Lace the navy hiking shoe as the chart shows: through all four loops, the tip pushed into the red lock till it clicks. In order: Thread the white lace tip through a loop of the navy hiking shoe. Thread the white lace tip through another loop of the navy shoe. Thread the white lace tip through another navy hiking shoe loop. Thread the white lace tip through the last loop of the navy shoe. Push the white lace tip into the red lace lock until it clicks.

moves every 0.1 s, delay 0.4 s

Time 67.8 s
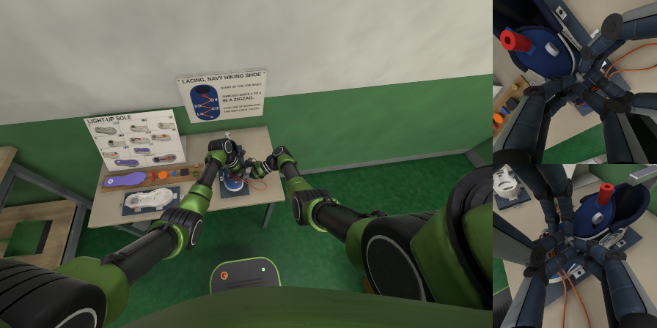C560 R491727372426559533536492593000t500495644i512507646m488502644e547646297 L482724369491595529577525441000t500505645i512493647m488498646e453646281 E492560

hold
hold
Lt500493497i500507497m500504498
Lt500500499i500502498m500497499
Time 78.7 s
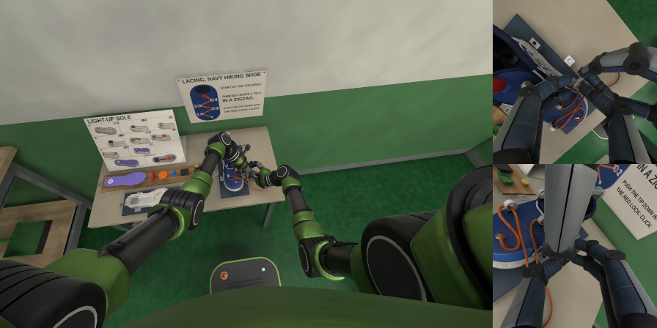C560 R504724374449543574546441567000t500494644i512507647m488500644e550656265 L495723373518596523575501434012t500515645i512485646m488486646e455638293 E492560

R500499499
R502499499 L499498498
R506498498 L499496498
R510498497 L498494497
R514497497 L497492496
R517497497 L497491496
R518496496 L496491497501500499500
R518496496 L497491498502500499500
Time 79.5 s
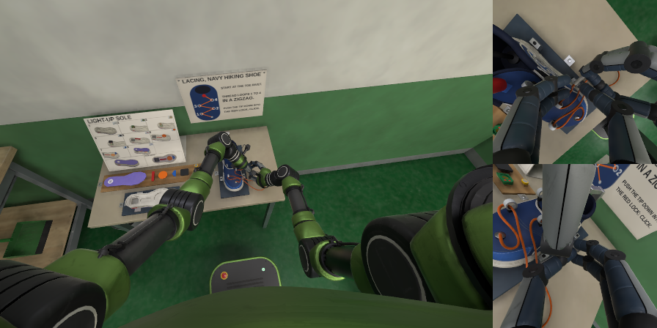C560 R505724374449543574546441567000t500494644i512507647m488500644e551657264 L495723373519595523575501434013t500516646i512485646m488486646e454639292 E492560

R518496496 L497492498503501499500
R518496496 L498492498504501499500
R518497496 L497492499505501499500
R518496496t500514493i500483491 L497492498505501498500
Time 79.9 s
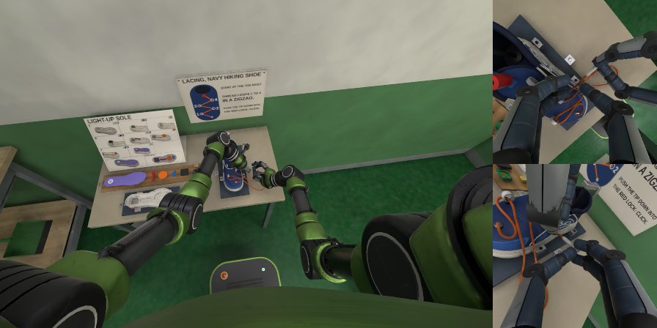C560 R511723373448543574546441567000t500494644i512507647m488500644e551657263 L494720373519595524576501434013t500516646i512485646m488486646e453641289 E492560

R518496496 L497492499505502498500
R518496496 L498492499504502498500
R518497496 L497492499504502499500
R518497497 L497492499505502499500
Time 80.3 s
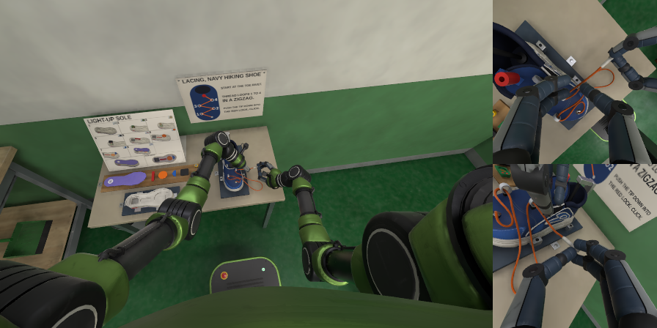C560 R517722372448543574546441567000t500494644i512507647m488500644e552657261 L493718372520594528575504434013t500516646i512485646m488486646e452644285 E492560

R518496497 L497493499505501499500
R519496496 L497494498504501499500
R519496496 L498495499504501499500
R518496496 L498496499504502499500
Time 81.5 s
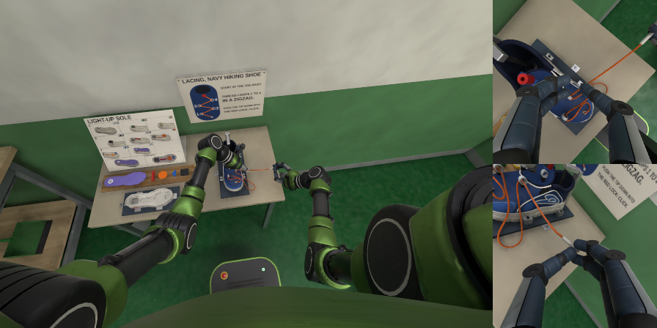C560 R536719369448543574546441567000t500494644i512507646m488500644e554657260 L491712373527588540572510431013t500516646i512485646m488486646e449648278 E492560

R518496496 L497497500504502499500
R518496496 L497498499504501499500
R518496496 L498498499504501499500
R518496496 L498498499504501498500
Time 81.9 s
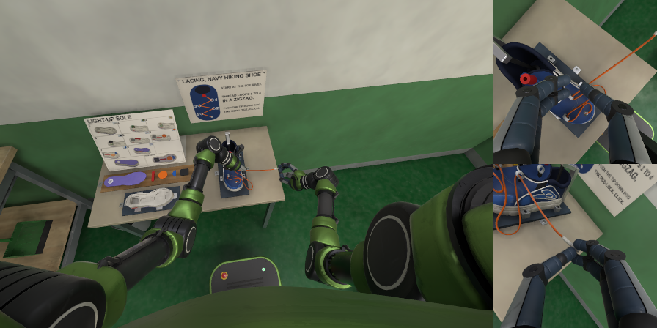C560 R543718368448543574546441567000t500494644i512507646m488500644e554657260 L491712373528585544570513430013t500516646i512485646m488486646e449649276 E492560

R518497496 L498497499505501498500
R518497496 L497497499504501499500
R518497496 L497498499504501499500
R518496496 L497498499504501499500
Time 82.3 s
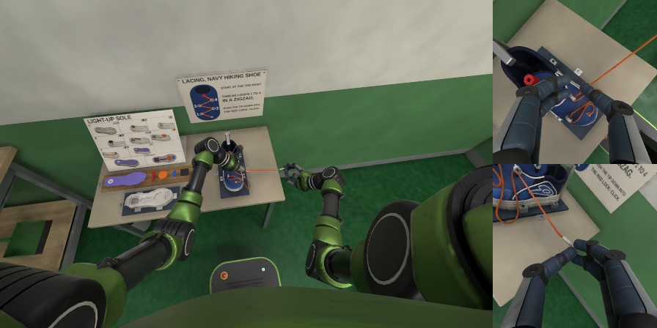C560 R549717367448543574546441566000t500494644i512507646m488500644e555657261 L490711373530583547569515430013t500516646i512485646m488486646e448650274 E492560

R518496496t500513494i500482491 L498498498504502499500
R518496496 L498497499504502499500
R518496496 L498497499504502499500
R518496496 L497498499504501498500
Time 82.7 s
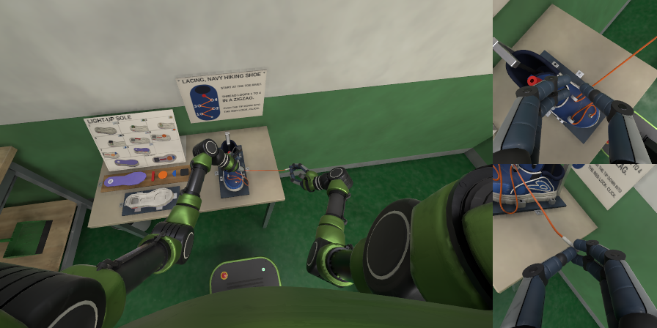C560 R555716366448543574546441567000t500494644i512507646m488500644e556657262 L489711373532580550569517430013t500516646i512485646m488486646e447651272 E492560

R518496496 L497498499504501498500
R518497496 L497498499504501499500
R518497496 L497498499504501499500
R518496496 L497498499504501499500
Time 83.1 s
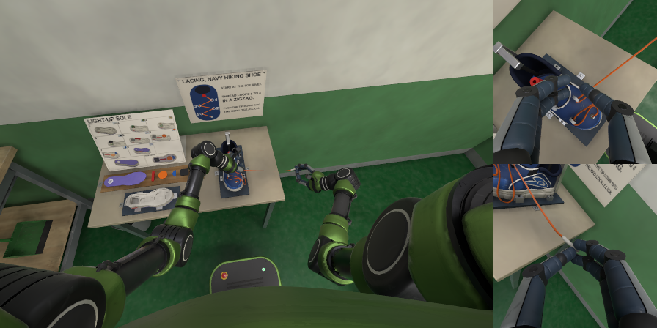C560 R562715365448543574546441566000t500494644i512506646m488500644e558657263 L489710373534577553567520429013t500516646i512485646m488486646e447651271 E492560

R518496497 L497497499504501499500
R518496496 L498497499504502499500
R518496496 L498497499504502499500
R518496496 L498498499504501498500
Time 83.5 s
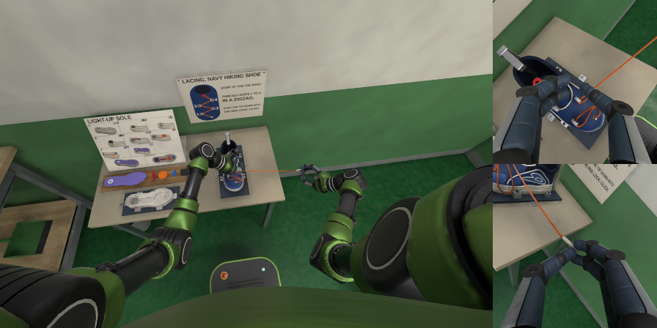C560 R568714364448543574546441567000t500494644i512506646m488500644e560656265 L488709373536574556567522429013t500516646i512485646m488486646e446652269 E492560

R518496496 L497498498504501498500
R518496496 L497498498504501499500
R518496496 L497498499504502499500
R518496496 L497498499505501499500
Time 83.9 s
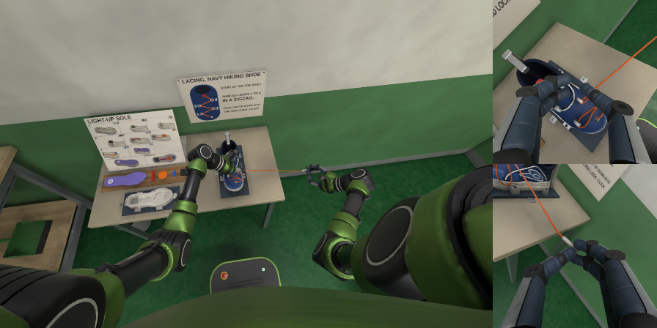C560 R574713363448543574546441566000t500494644i512506646m488500644e562656267 L488709373538571559566524429013t500516646i512485646m488486646e446652268 E492560

R518496496 L497498499504501499500
R518496496 L497497499504501499500
R517496496 L497497499504502499500
R518496496 L497497499504502499500
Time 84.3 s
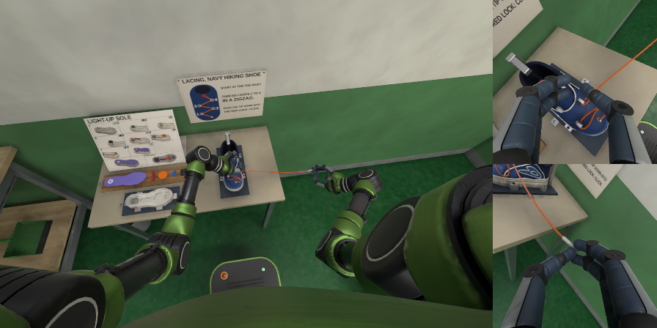C560 R581712362449543574546441567000t500494644i512506646m488500644e565655268 L487708374540567562565527429013t500516646i512485646m488486646e445653266 E492560

R518496496 L498497499504501498500
R518496496 L498497499504501498500
R518496496 L498497499504501499500
R518496496 L497497499504501499500
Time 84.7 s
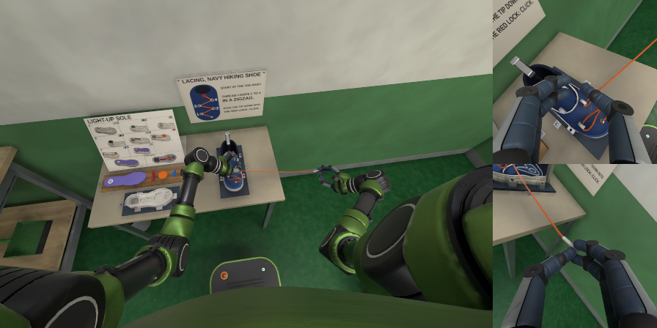C560 R587711361449543574546441566000t500494644i512506646m488500644e568654270 L486707374541564564564529429013t500516646i512485646m488486646e444653265 E492560

R517496496 L497497499504501499500
R517496496 L497497499504501499500
R517496496500500499500 L497496499504501499500
R518496496 L497496499504501499500
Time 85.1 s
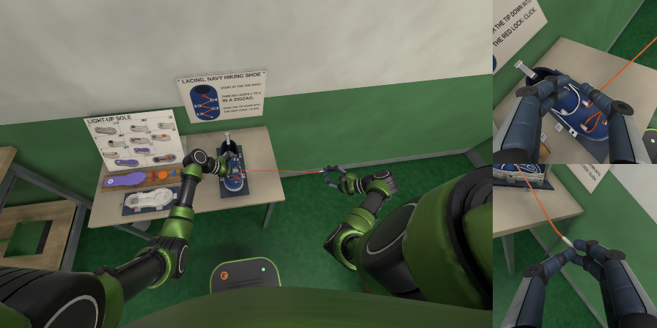C560 R593710361448543574546441566000t500494644i512506646m488500644e571653272 L486707374543561567564531430013t500516646i512485646m488486646e444654263 E492560

R518496496 L497497499504502499500
R518496496 L497497499503502499500
R516496496 L498497499503501499500
R513497497 L498497499503501499500
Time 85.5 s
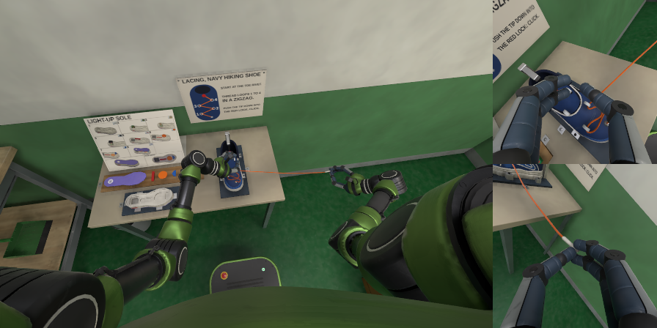C560 R600709359449544574546441566000t500494644i512506646m488500644e575652274 L485706374545557569563534430013t500516646i512485646m488486646e444654262 E492560

R509497497
R505498498
hold
hold
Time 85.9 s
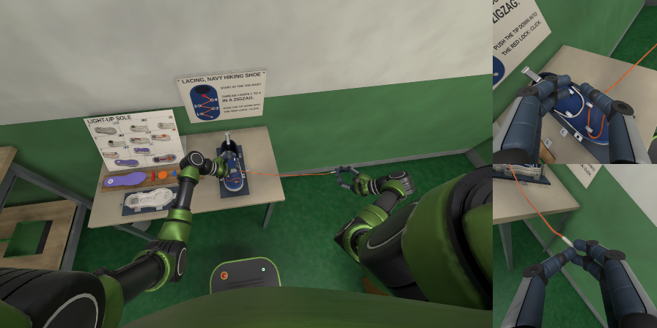C560 R606708358449544574546441566000t500494644i512506646m488500644e579651275 L484705374547554570563536431013t500516646i512485646m488486646e443654261 E492560

hold
hold
hold
hold
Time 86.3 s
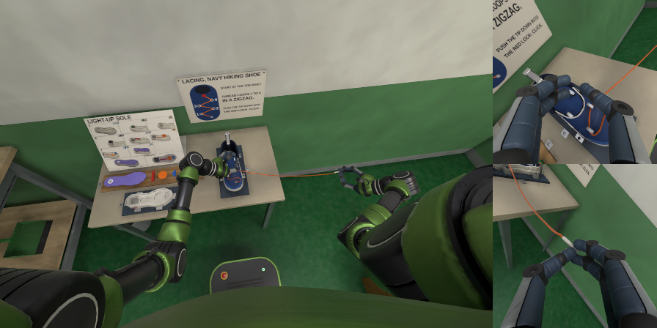C560 R608708358449544574545441567000t500494644i512506646m488500644e580650276 L484704374547553570562536431013t500516646i512485646m488486646e443654261 E492560

hold
hold
hold
hold
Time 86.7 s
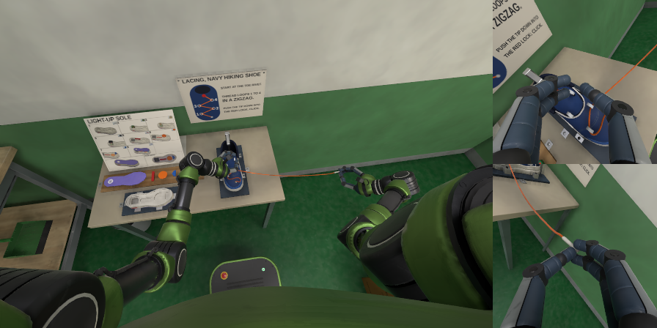C560 R608708358449544574545441567000t500494644i512506646m488500644e580650276 L484704374547553570562536431013t500516646i512485646m488486646e443654261 E492560

R493499500
R486500501 L499500499
R474500504 L500501499
R463500507 L501501499
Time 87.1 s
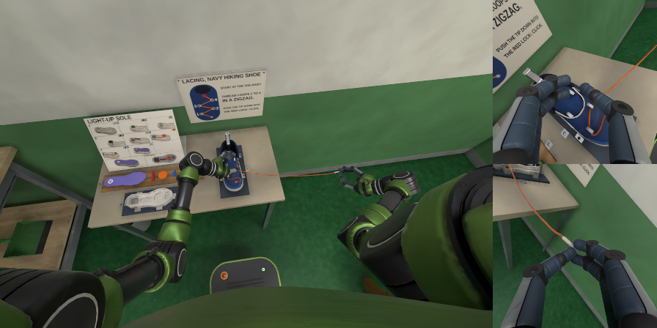C560 R608708358449544574545441567000t500494644i512506646m488500644e580650276 L484704374547553570562536431013t500516646i512485646m488486646e443654261 E492560

R454500510500500501500i500482490 L501501499
R448501511 L502502499
R444502512498501502500 L502502499
R440502512497501503500 L503503499
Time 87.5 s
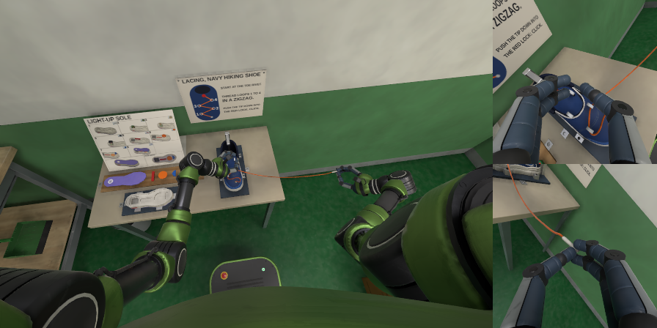C560 R602708359449544574545441567000t500494644i512506646m488500644e575652274 L484705374547553570562536431013t500516646i512485646m488486646e443654262 E492560

R438501513495502504500 L502503499
R436501513495502504500 L502503499
R436501514494502504500 L502502499
R435501514494502504500 L503502499
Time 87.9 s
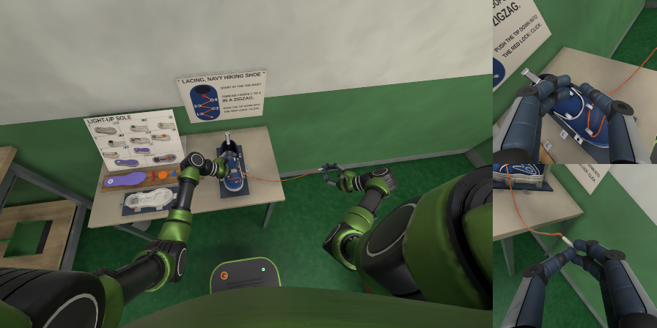C560 R583709364449545573547443567000t500494644i512506646m488500644e566655270 L486706374547553570562536431013t500516646i512485646m488486646e444654262 E492560

R435501514494502504500 L503502499
R435502514495502505500 L503503500
R436502514495502505500 L503503500
R436502514495502505500 L503503499
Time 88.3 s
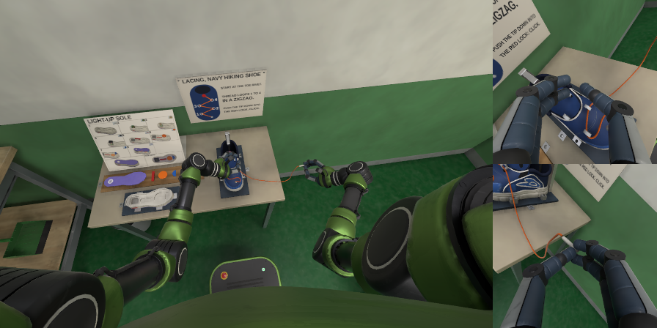C560 R564710369449547572551449570000t500494644i512506646m488500644e559656267 L486707374547553570562536431013t500516646i512485646m488486646e444654262 E492560

R436502514494501504500 L503503499
R436502514494501504500 L503502499
R438502512495501504500 L503502500
R442502509496501504500 L504503500
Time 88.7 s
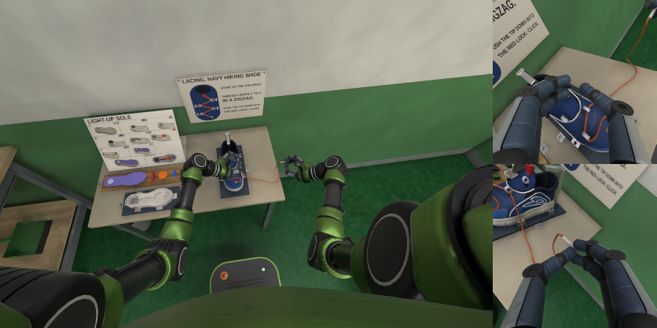C560 R539711375448550569555458572000t500494644i512506646m488500644e556656267 L488708374547553570562536431013t500516646i512485646m488486646e444654263 E492560

R449502504497501503500 L504503500
R457502500 L504503499
R468502497 L503502499
R478502497 L502502499
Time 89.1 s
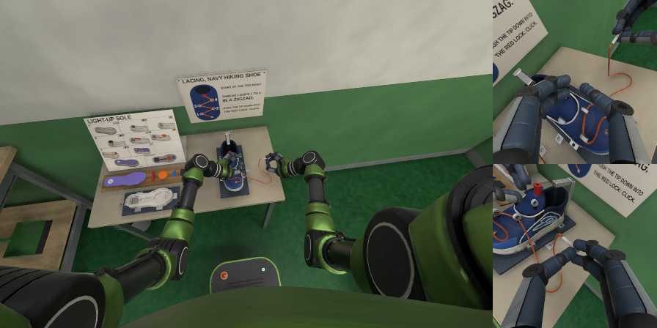C560 R520712378447552567558464573000t500494644i512506646m488500644e553656270 L489709375547553570562536431013t500516646i512485646m488486646e445654263 E492560

R488501497
hold
hold
hold
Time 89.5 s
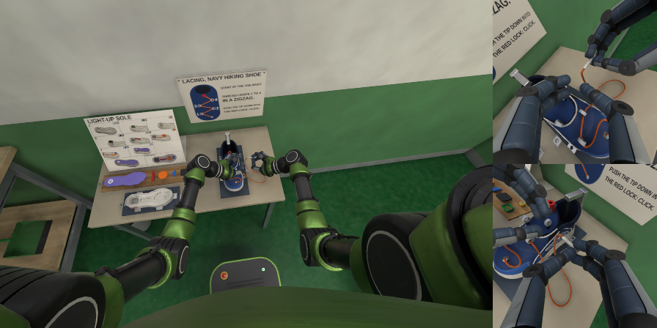C560 R506713379447552566559467574000t500494644i512506646m488500644e551655271 L490710375547553570562536431013t500516646i512485646m488486646e445654264 E492560

L502500500501501498500
L504502501501502496500
L507505504501504494500
L510506506501505492500
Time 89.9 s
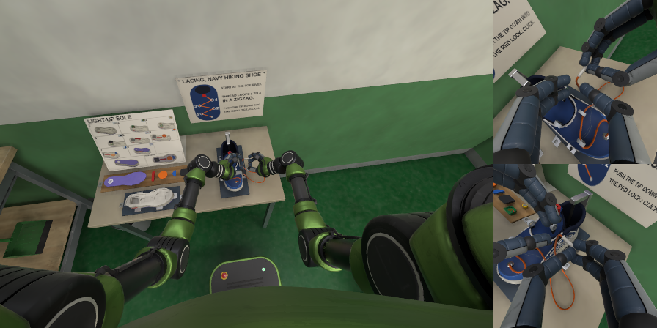C560 R504713379446552566559467574000t500494644i512506646m488500644e551656271 L490711375547553570562536431013t500516646i512485646m488486646e445653264 E492560

L510505507501505493500
L509504506501503495500
L506502504
L504502502500501499500
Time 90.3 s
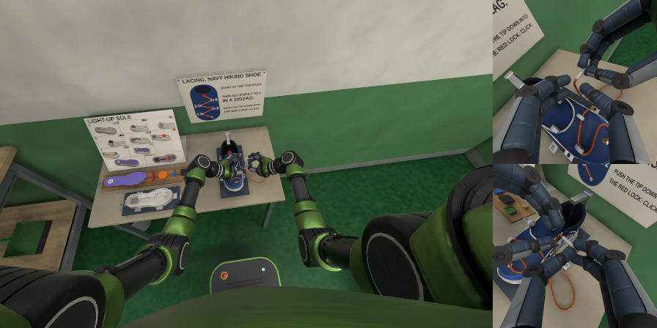C560 R504713379446552566559467574000t500494644i512506646m488500644e551656271 L493712376553549569562533429013t500516646i512485646m488486646e445652268 E492560

L502500500
hold
Lt500500499
hold
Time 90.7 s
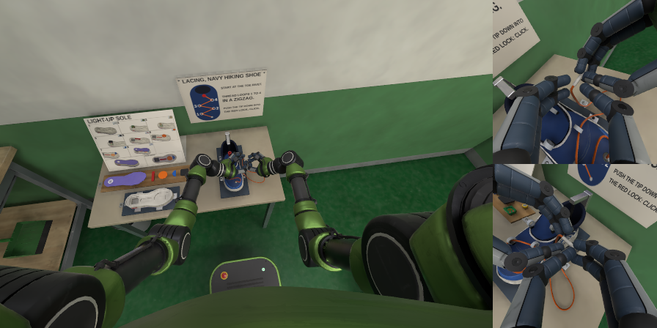C560 R504713379446552566559467574000t500494644i512506646m488500644e551656271 L495714378557546568561531427013t500516646i512485646m488486646e446651272 E492560

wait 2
Lt500497500i500504500m500504500
Lt500497501
Lt500497501i500504500m500504500
Lt500496500i500505500m500504500
Lt500495500m500504500
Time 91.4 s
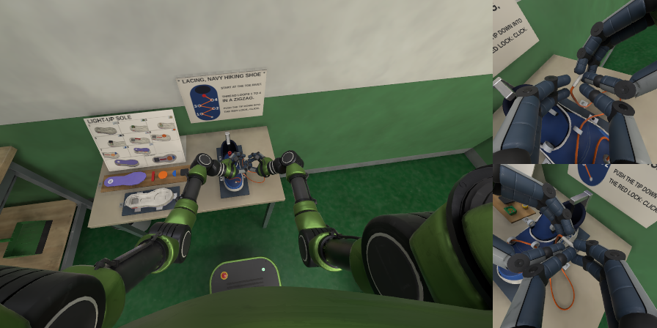C560 R504713379446552566559467574000t500494644i512506646m488500644e551656271 L496714378557546568561531427011t500515645i512486646m488486646e446650273 E492560

Lt500495500i500505500m500505500
Lt500498500i500505500m500505500
Lt500501500i500500499m500505500
Li500500499m500505500
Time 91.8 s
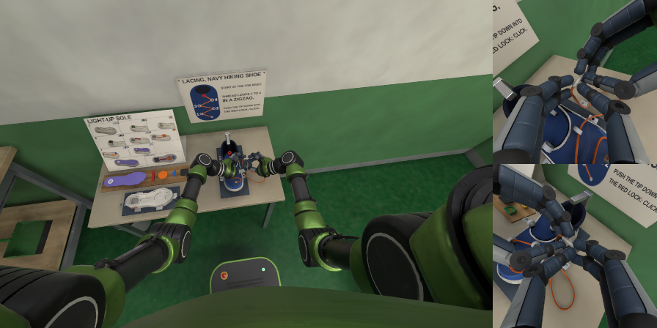C560 R504713379446552566559467574000t500494644i512506646m488500644e551656271 L496714378557546568561531427001t500510645i512491647m488492646e446650273 E492560

Lt500498499i500502499m500501500
Lt500493497i500506498m500502498
Lt500489495i500510496m500505496
Lt500487494i500512496m500508496
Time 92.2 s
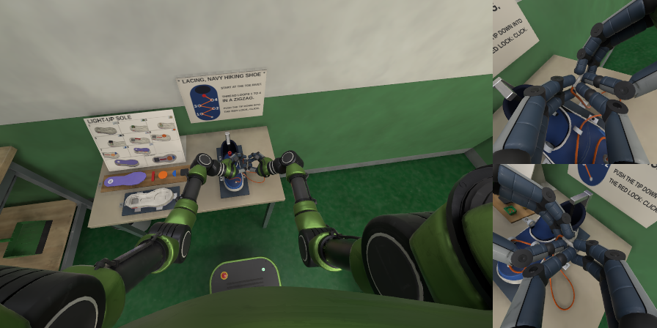C560 R504713379446552566559467574000t500494644i512506646m488500644e551656271 L496714378557546568561531427000t500510646i512492647m488497647e446650273 E492560

Lt500492496i500508497m500504498
Lt500495498i500506498m500501500
hold
hold
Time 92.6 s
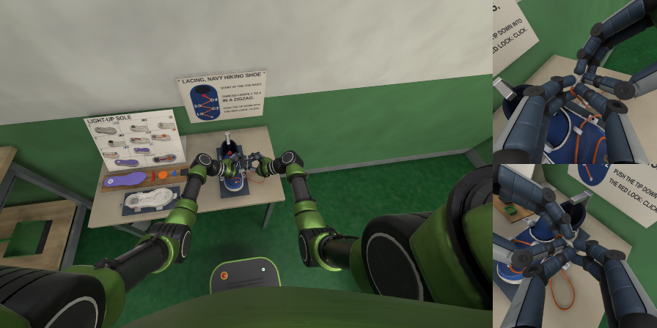C560 R504713379446552566559467574000t500494644i512506646m488500644e551656271 L496714378557546568561531427000t500507644i512493647m488499645e446650273 E492560

Lt500495498
hold
R500499499
hold
hold
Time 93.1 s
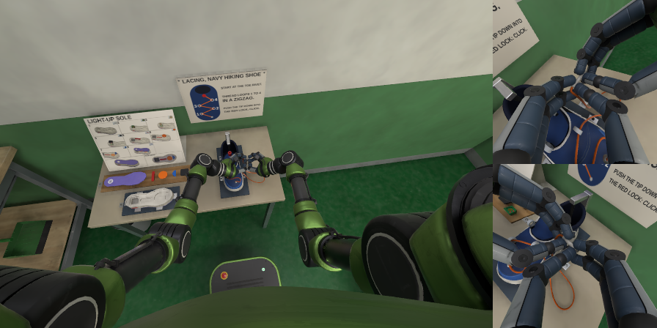C560 R504713379446552566559467574000t500494644i512506646m488500644e551656271 L496714378557546568561531427000t500508645i512493647m488498645e446650273 E492560

Lt500496498i500505498m500500499
Lt500501500i500500499m500495501
Lt500506500i500495499m500489501
Lt500507501i500493500m500488502
Lt500507501i500493500m500492501
Li500496500m500496500
Lt500503500
hold
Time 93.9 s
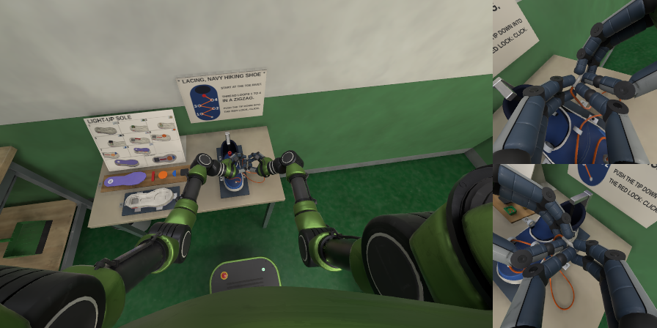C560 R504713379446552566559467574000t500494644i512506646m488500644e551655271 L496714378557546568561531427005t500512645i512489646m488490646e446650273 E492560

Lt500502500
hold
hold
L500500500
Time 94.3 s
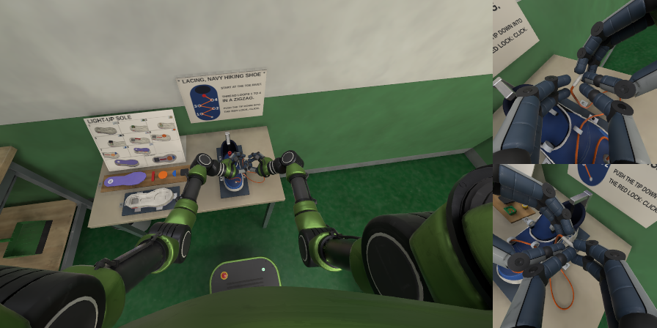C560 R504713379446552566559467574000t500494644i512506646m488500644e551656271 L495714378557546568561531427012t500516645i512485646m488486646e446650273 E492560

hold
L499500500
L499500500
Lt500500501
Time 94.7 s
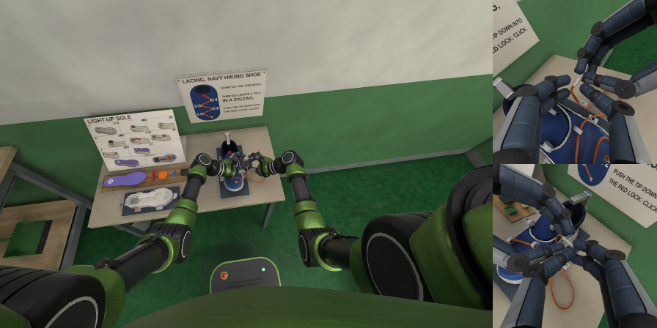C560 R504713379446552566559467574000t500494644i512506646m488500644e551656271 L496714378557546568561531427013t500516645i512485646m488486646e446650273 E492560

hold
hold
hold
hold
